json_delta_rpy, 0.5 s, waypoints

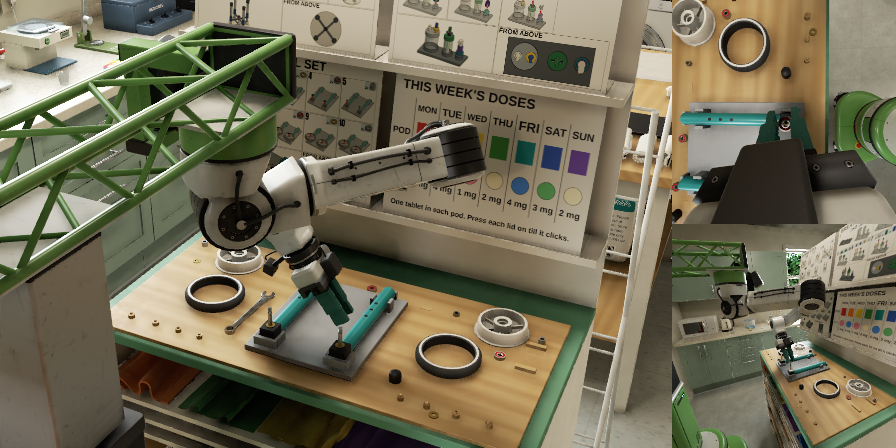R 565 -75 131, 10 -52 -85, -98 -18 0, 20. Base. Camera -693 -661 1059, 80 38 -47, 43 -90 1

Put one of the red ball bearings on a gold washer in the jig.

{"arm": {"position": {"x": 0.8, "y": 0.3, "z": -14.4}, "rotation": {"roll": 0.0, "pitch": 0.0, "yaw": 0.1}, "grip": 0.00}, "base": {"forward": 0.1, "left": 0.0, "turn_left": 0.0}}
